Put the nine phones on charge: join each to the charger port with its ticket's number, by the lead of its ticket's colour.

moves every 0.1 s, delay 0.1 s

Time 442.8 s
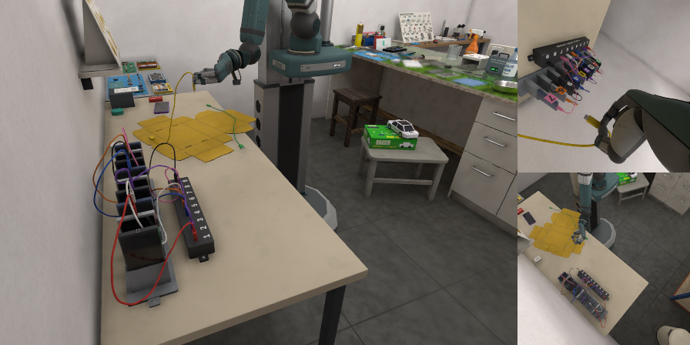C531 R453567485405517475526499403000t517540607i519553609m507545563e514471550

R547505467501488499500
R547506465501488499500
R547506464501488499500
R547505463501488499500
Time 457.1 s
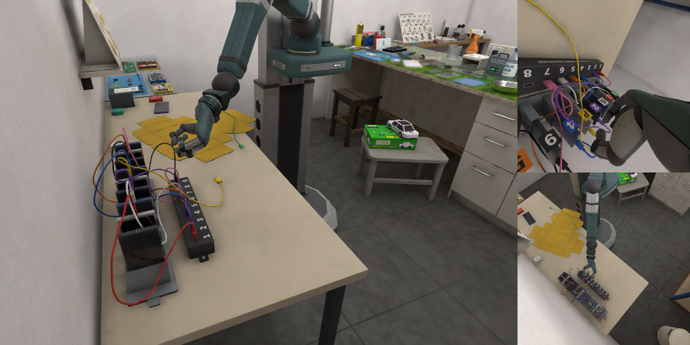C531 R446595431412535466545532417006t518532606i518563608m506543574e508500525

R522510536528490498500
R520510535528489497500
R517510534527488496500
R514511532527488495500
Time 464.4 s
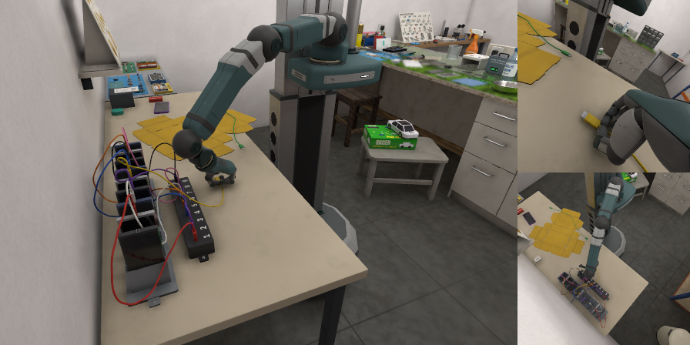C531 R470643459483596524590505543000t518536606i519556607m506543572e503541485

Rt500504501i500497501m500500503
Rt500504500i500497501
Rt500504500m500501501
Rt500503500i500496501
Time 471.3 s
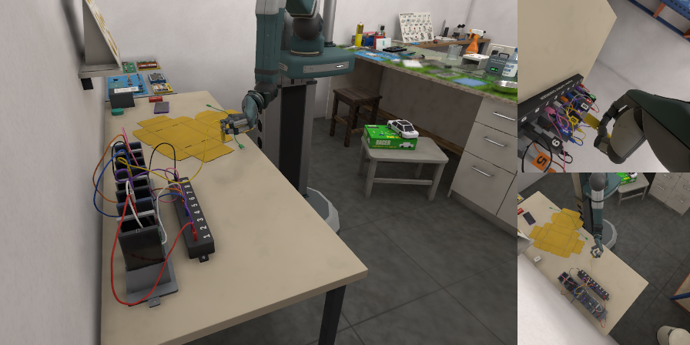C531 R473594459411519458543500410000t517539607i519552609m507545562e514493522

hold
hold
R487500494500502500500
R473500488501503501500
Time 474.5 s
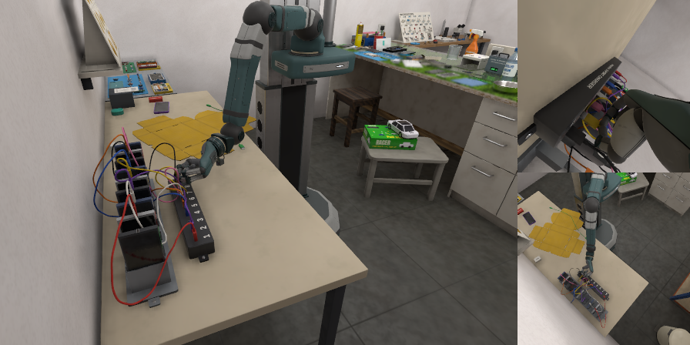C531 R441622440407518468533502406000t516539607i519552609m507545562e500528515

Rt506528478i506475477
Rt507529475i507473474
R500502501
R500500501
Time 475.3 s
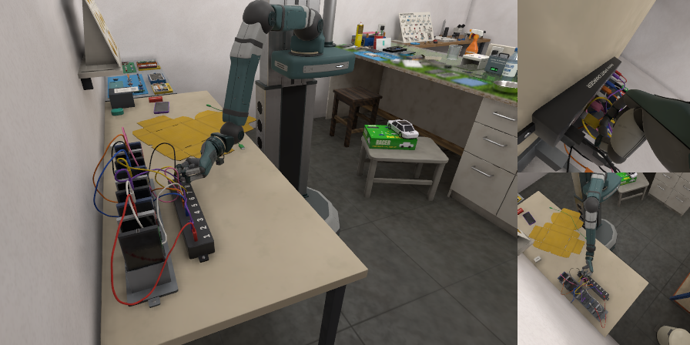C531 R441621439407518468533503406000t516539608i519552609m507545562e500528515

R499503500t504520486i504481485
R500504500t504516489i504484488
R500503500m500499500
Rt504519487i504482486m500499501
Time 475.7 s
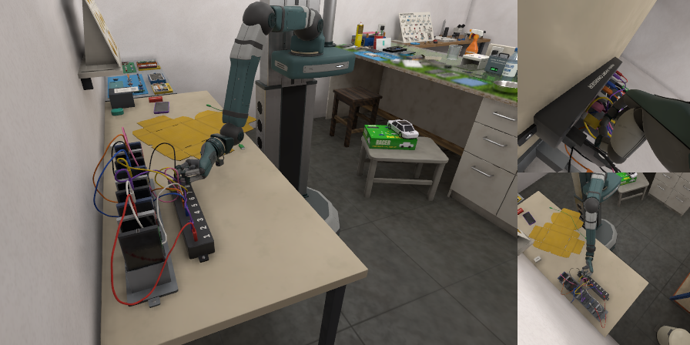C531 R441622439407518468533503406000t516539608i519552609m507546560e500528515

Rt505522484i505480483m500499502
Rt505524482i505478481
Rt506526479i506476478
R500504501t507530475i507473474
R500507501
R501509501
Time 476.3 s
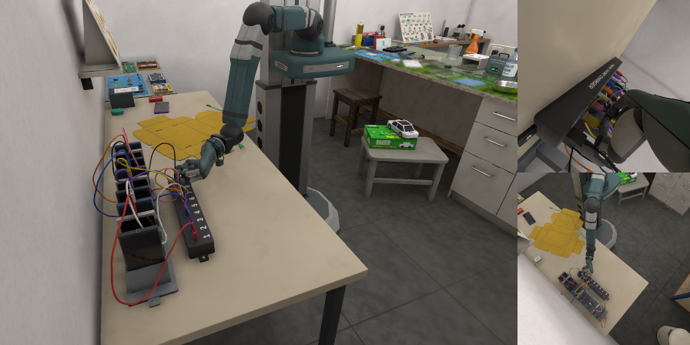C531 R440622439407518468533503406000t516539607i519552609m507545562e500529515

R501511502i507473473
R501511502
R500511502
R501512501
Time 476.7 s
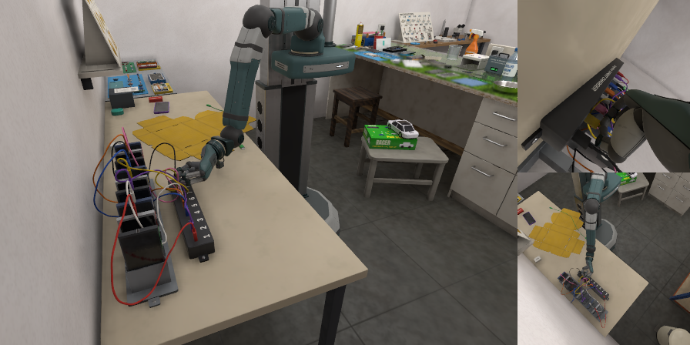C531 R441624439407517468533502406000t516540607i519553609m507545562e500531515

R501512501
hold
hold
R500506501501500500500
R500501500500500500500t507528475i507473474
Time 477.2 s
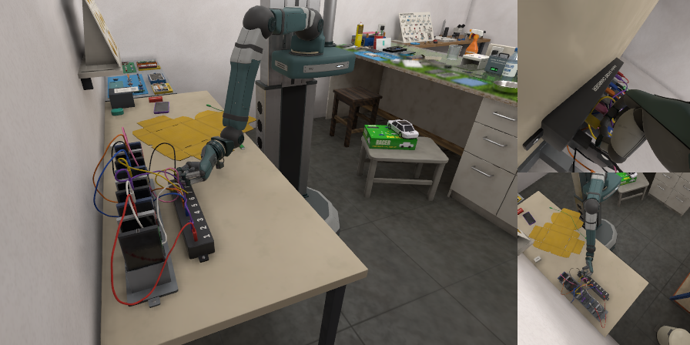C531 R440624440407517468533502406000t516540607i519553610m507545562e500531515

R500500500t505521483i505479481m500500502
Rt503506495i502495493m500499508
Rt502494499i499508498m500500508
Rt502491500i499510498m500498508
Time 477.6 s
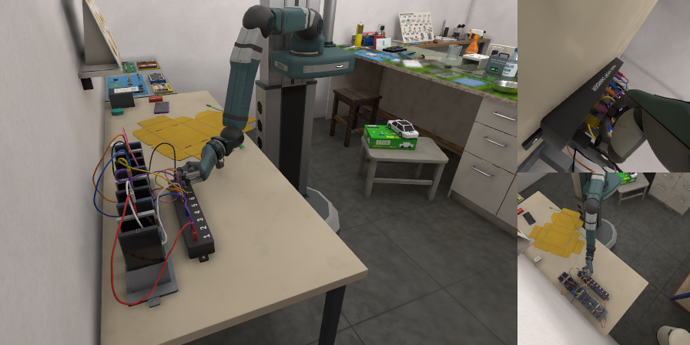C531 R440624440407517468533502406000t517539606i520554607m507544569e500531515

Rt501490501i497511500m500500505
Rt500495500i498506501m500499504
hold
hold
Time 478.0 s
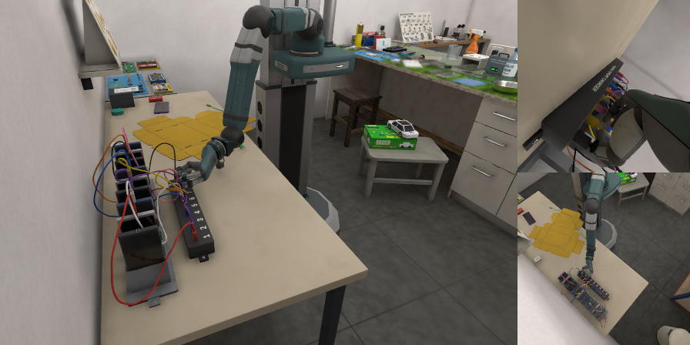C531 R441624440407517468533502406008t518531607i518563607m507543574e500531515

R501500501t500501500
R505499504
R515493511500499500500i500499500
R524487519500499498500
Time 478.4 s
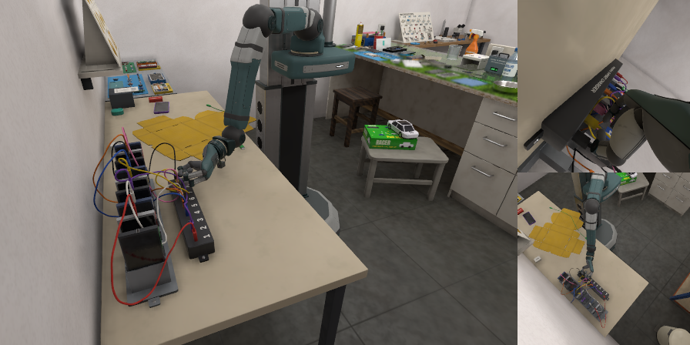C531 R444623442407517467534502406007t518532606i518563608m507543574e501528515

R528483529498500490500
R528480535497503482500i500499500
R522481535496505477500
R515484532495508474500
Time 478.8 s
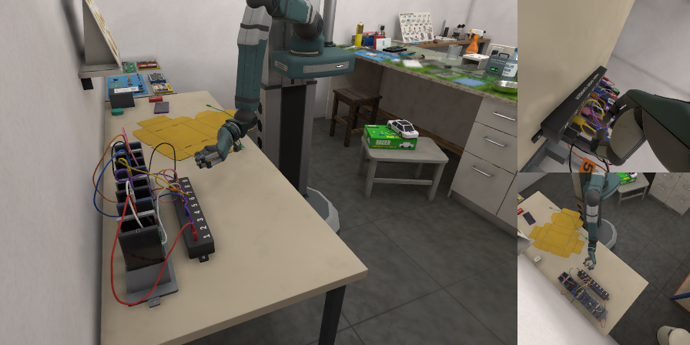C531 R455616453411533468531493405006t518532607i518562608m507543574e503515517

R511487530495510473500
R511488529495511473500
R511489529495512473500
R510491528495513474500
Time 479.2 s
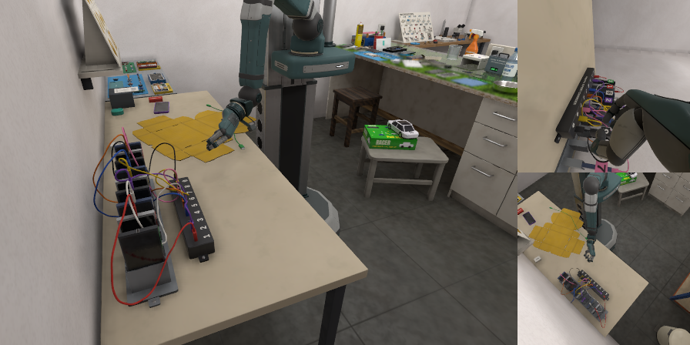C531 R461611468429567478508476403006t518532607i518562608m507543574e506495526

R510493528495514475500
R510495528495515475500
R510498528495516476500
R510500528496517477500
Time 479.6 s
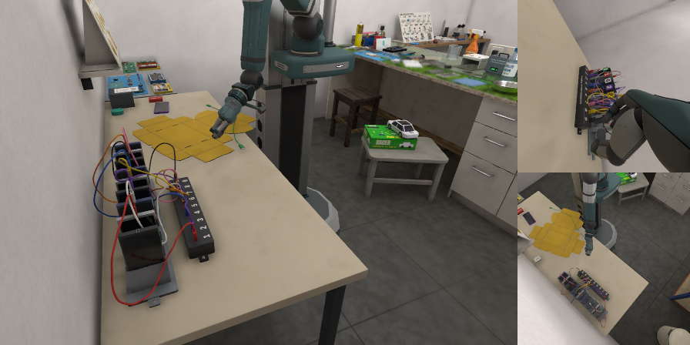C531 R466610479451585484481472406006t518532607i518562608m507543574e507487532

R510502528496517477500
R509503528496518478500
R509506528496519479500
R510508527496520479500
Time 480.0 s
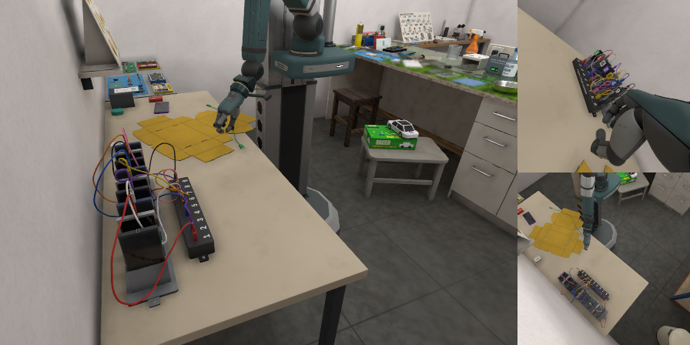C531 R472612493481598488445480419006t518532607i518562608m507543574e507480539

R510508527496521480500
R509509527496521481500
R509509527496521483500
R509508524497519484500
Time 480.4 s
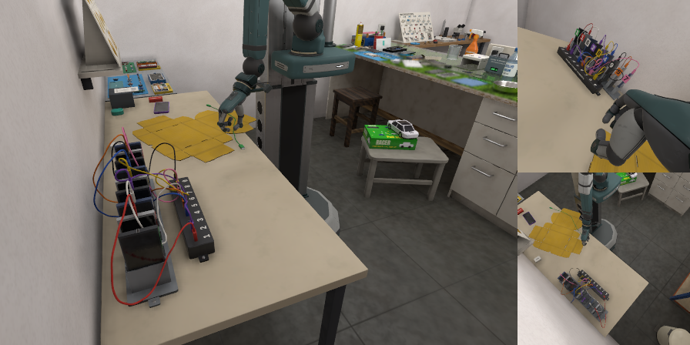C531 R477615502503599485421493439006t518532607i518562608m507543574e506479542

R507506519498515488500
R505505514499511492500
R502503508500506495500
R500501503500502498500
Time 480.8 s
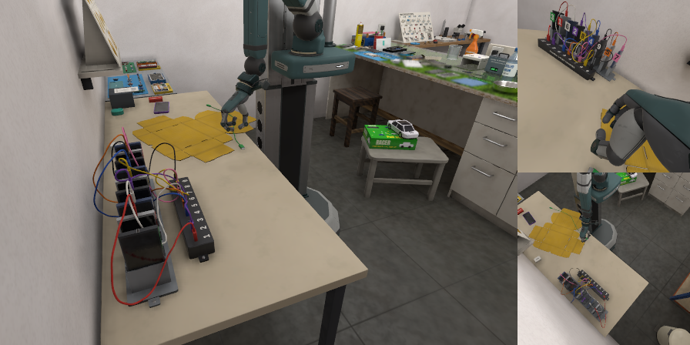C531 R480618510516597480410506457006t518532607i518562608m507543574e504479544

hold
hold
B499500501
B490500502
B475500505
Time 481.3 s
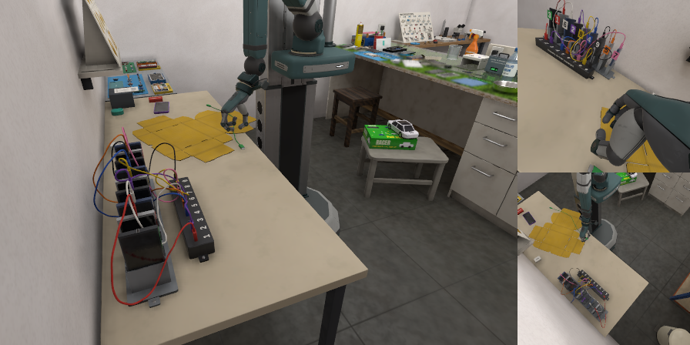C531 R480618510516597480410506457006t518532607i518562608m507543574e504479545

B461500508
B453500510
B454500510
B463500508
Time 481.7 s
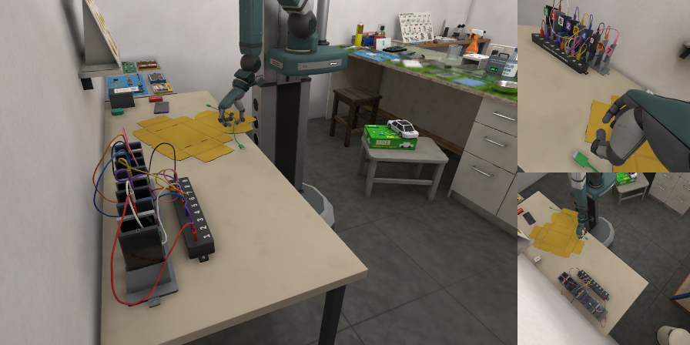C531 R476618523516597481411506455006t518532607i518562608m507543574e500479557

B479500505
hold
hold
hold
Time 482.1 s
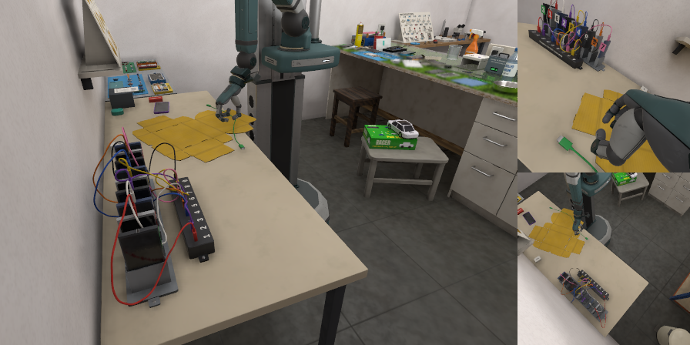C531 R474618531517597481411506454006t518532607i518562608m507543574e496479565

hold
hold
hold
hold
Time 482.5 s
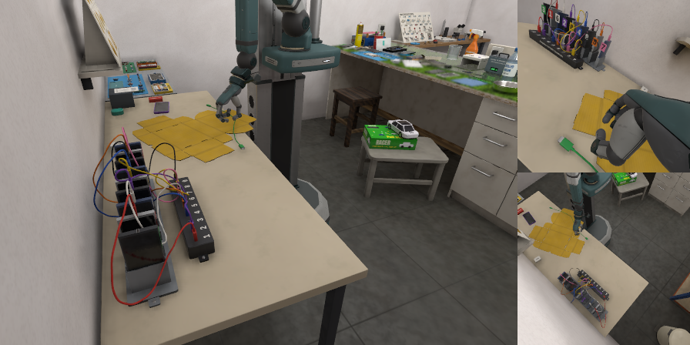C531 R474618531517597481411506454006t518532607i518562608m507543574e496479565

hold
R506511499498501499500
R512522498497502499500
R516531497496502499500
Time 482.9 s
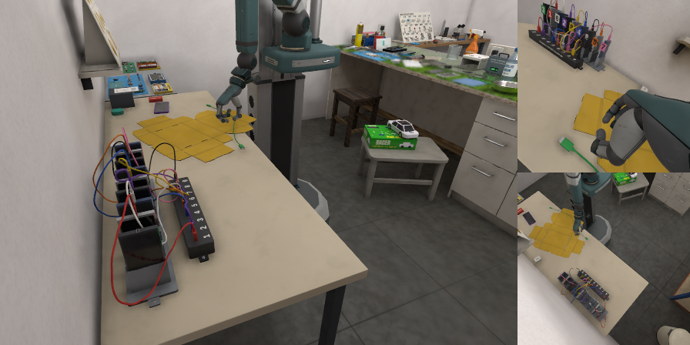C531 R474620531517596480411506455006t518532607i518562608m507543574e496480564

R517535496495502498500
R513534497496502499500
R507530498
R503524499499500500500
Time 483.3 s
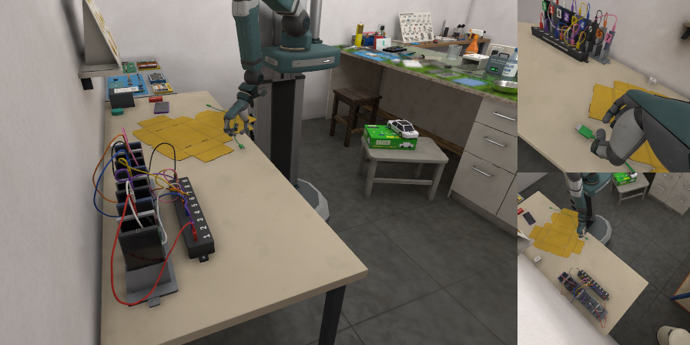C531 R481634529519595473410505457006t518532607i518562608m507543574e490495553

R501518500
R500512500
R500507501
R500503500
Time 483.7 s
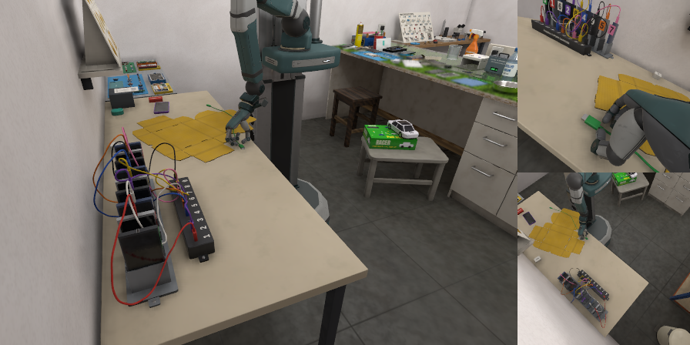C531 R482642529519594473410505457006t518532607i518562608m507543574e488505549

hold
hold
Rt500504500i501496501
hold
Rt500504500i501496501
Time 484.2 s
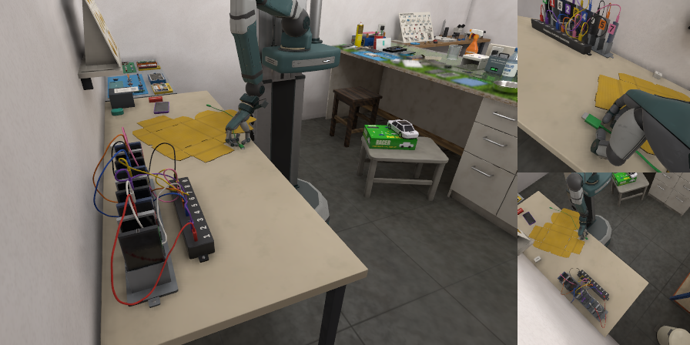C531 R481643529518594472410505457005t518532607i518561607m507543574e488506549

R501500501i500495500
Rt500502500i500495500
R500500500t500497500i500495500
Rt500498500i500499500
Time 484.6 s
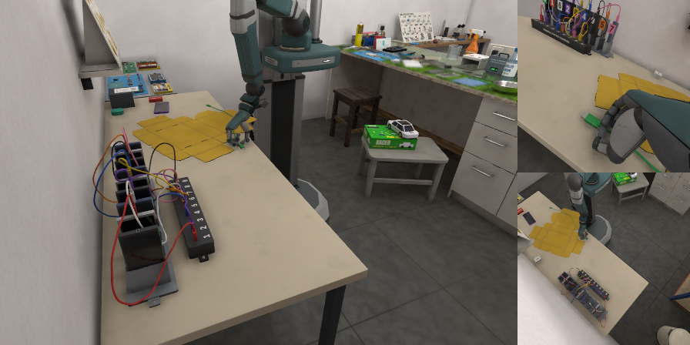C531 R482643529518594473410505457000t518537607i519554608m507543574e488505549

Rt500502498i500497498m500500499
Rt500505498i500497498m500500498
Ri501496498m500500497
Rt500504498
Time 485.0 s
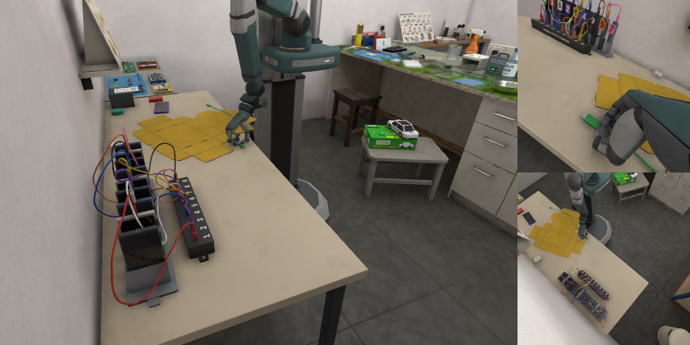C531 R482643529519594473410505457000t518537606i519553607m507543573e488505549

Rt500501499i500500499m499500499
R500501500t500498500i499505500m499500501
R500502500t500495501i499509500m500500502
Rt500494502i499509501m500500502
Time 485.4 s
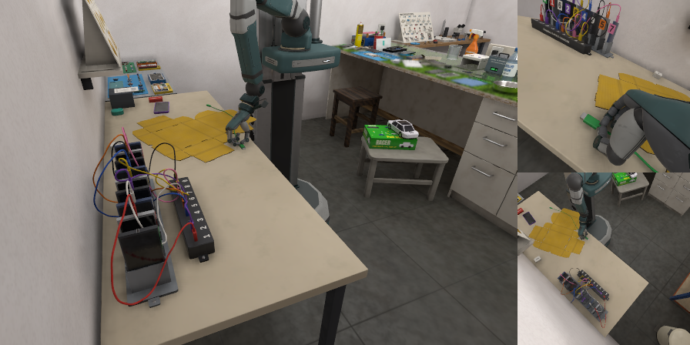C531 R482643529519594473410505457000t518537605i519555607m506543572e487506549

Rt500496501
Rt500504501i500498502
Rt500504500
Ri500496501
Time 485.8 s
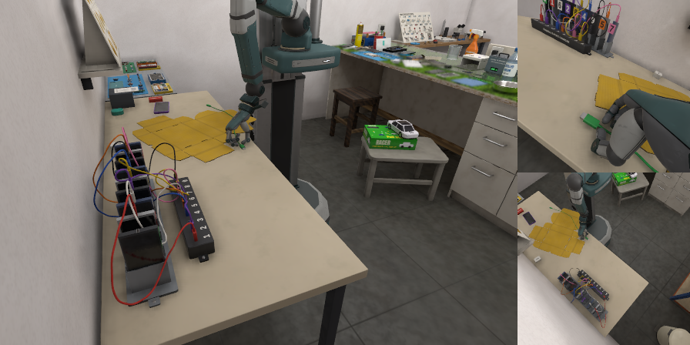C531 R481643529518594473410505457004t518533606i519560607m506543574e487506549

Rt500503499i500495500
Rt500502500i500495500
Rt500502500
Rt500497500i500501500
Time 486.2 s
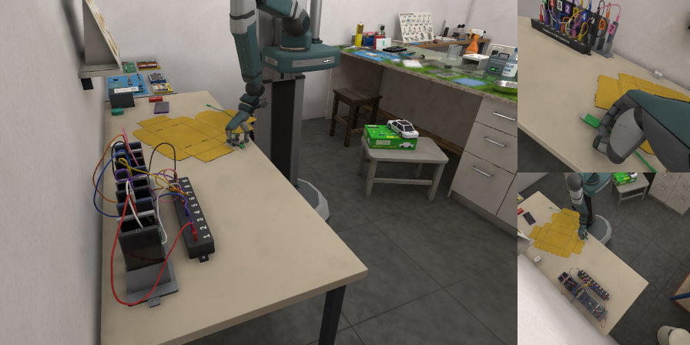C531 R481643529518594472410505457000t518538606i519554608m506543574e487506549

Rt500502498i501496498
Rm500500499
Rm500500498
R500500500
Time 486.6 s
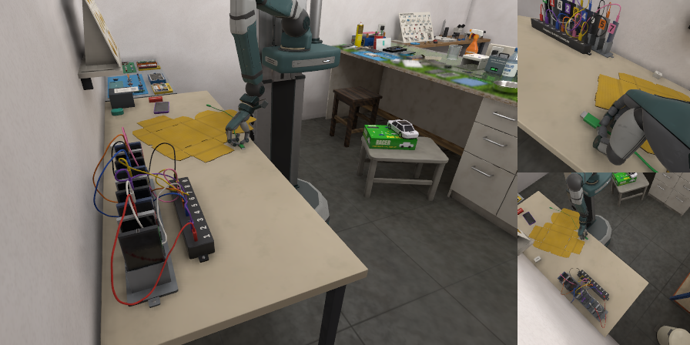C531 R481643529518594473410505457000t518537606i519553607m506543573e487506549

Rt500503499
Rt500504498i500496498m500500499
Rt501505498m500500498
Ri501495498
Rm500500498
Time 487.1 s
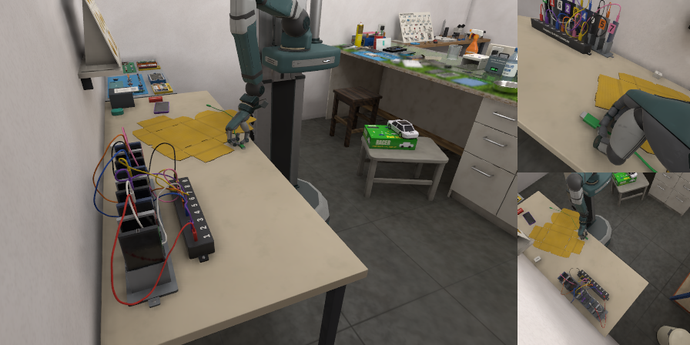C531 R481643529518594473410505457000t518538606i519552607m506543571e487506549

Rt500503498i500499498m500501500
Rt500498500i499505500m500500502
Rt500495501i499509500m500501503
Rt500493502i499510501m500500502
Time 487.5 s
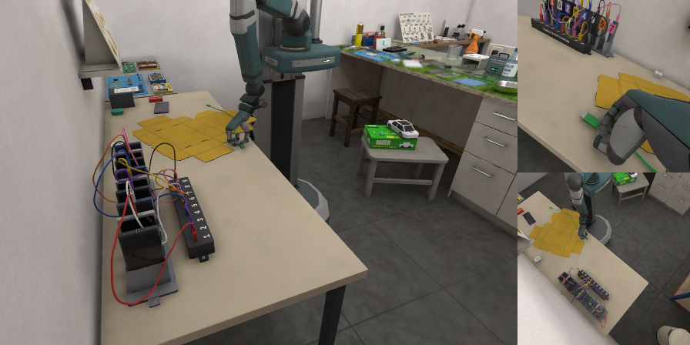C531 R481643529519594473410505457000t518536606i519556607m506544572e487506549

Rm500500502
Rt500496500i499506501m500500502
Ri499504501
Rm500500501
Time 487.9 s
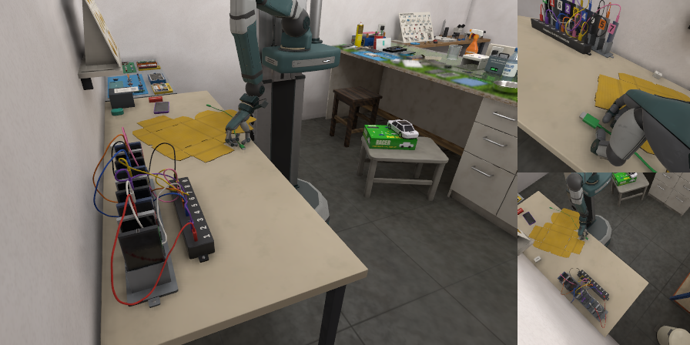C531 R481643529518594473410505457007t518531606i518563607m506544574e487506549

R500501499t500501500i499502502
R500502498t500505500i500498501
Ri500497501
Ri500496501
Rt500502500i500496501
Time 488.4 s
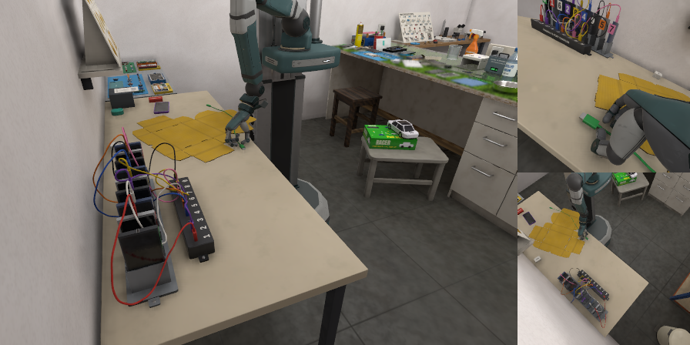C531 R481643529518594472410505457004t518534606i518562607m506544574e487506549

Ri500496501
Rt500501500i501496501
Rt500496500i500496501
Rt500496500i500496501
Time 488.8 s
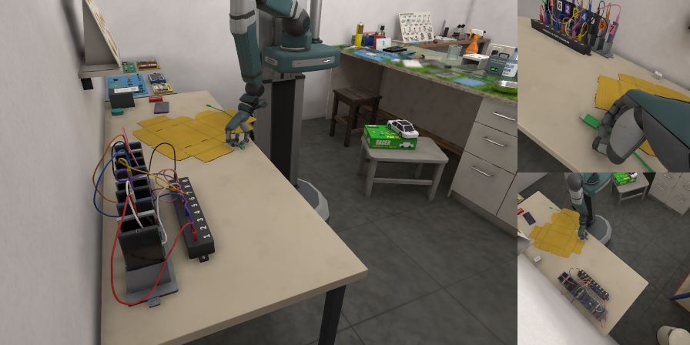C531 R481643529518594472410505456000t518536606i519556607m506544574e488506549

Ri500496500
Rt501505498i501496498
Rt502517491i503487491m500500497
R501501500t503526483i505480483
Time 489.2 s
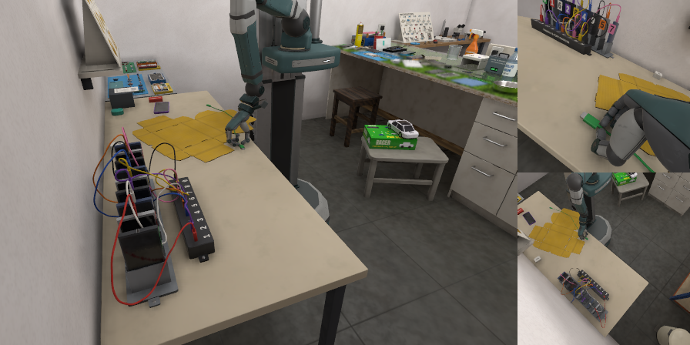C531 R481643529518594472410505456000t518533606i519552607m506544574e488506549

Rt504526483i505479483m500500497
Rt504523485i505480485m500500497
R500500500t503520487i504482487m500500497
R500500499t503522485i504480485m500500497
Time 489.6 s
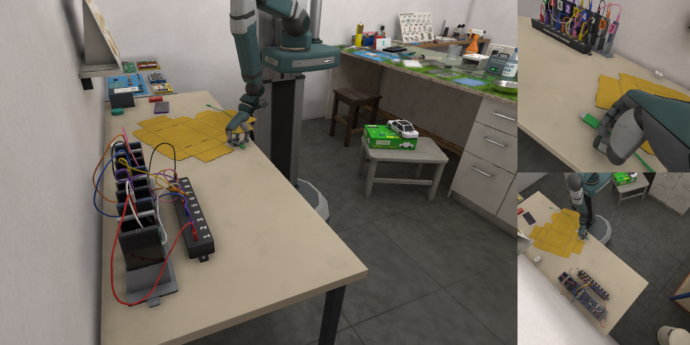C531 R481643529519594472410505456000t518537606i519552607m507544571e488506549

Rt504525482i506478482m500500497
Rt504527479i506476479m500500497
Rt505529477i507475477m500500497
Rm500500497
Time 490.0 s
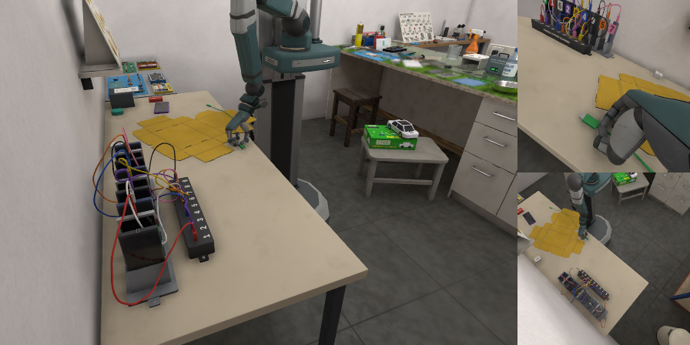C531 R481643528519594472410505456000t518538607i519551608m507544566e488505549

R500500500t504527479i506477479m500500497
R500499500t505529476i507475476m500501498
R500498500t505528478i507475477
R500495500t504525481i506477480m500501498
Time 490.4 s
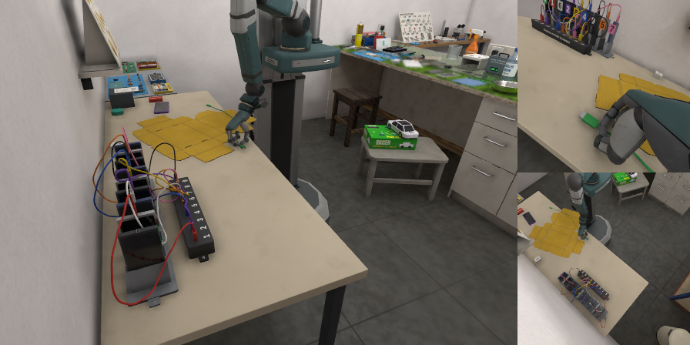C531 R481642529519594473410505456000t517538607i519551608m507544563e488505549

R500490500t504522485i505480484m500501497
R499484500t503518488i504483487
R493476501500501500500t502516490i503485489m500501499
R486468503500502501500m500500501
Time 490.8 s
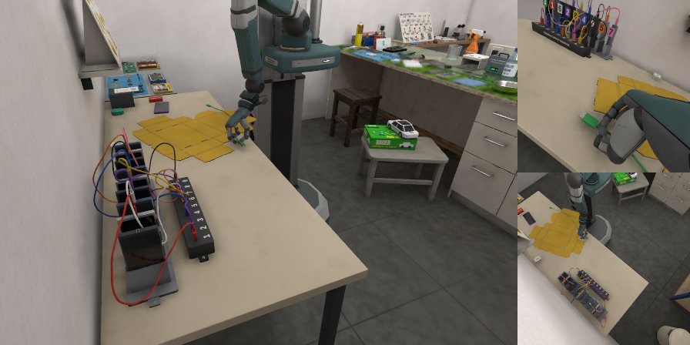C531 R481638529519594473410505457000t517538607i519551609m507546561e489501550

R480460505500503502500
R476453506501503503500
R474450507501503503500
R472450509501503503500
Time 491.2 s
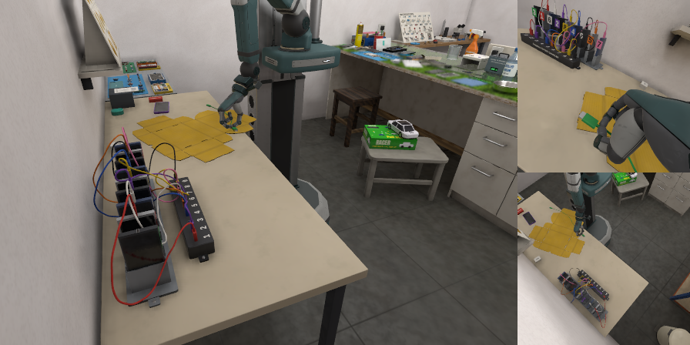C531 R473622530515595472408503460000t517538608i519551609m507546561e493484562

R471452511502503504500
R470452512502503504500
R469453512502503504500
R469453513502502505500
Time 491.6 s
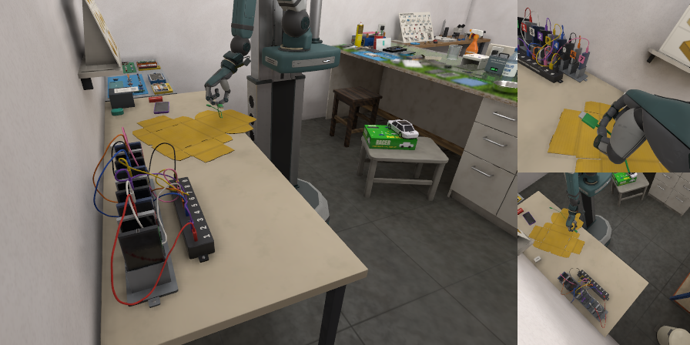C531 R459598535508596474406498465000t517538608i519551609m507546561e505465583

R469453513502502505500
R469453513503502504500
R469453512503501505500
R472456509503500505500
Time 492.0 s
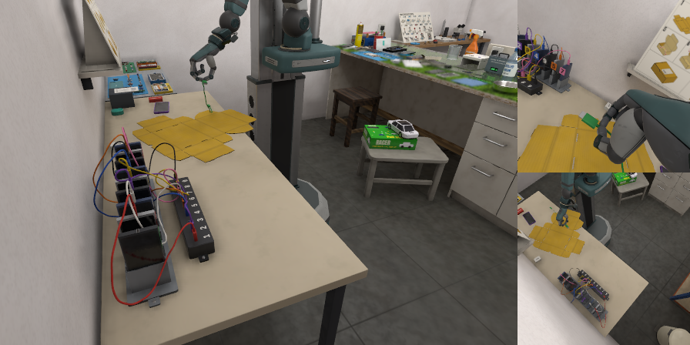C531 R446577540501597477406493467000t517538608i519551609m507546561e516458595

R483466496504494506500
R495478482505488508500
R505491475505486508500
R509498474503487507500
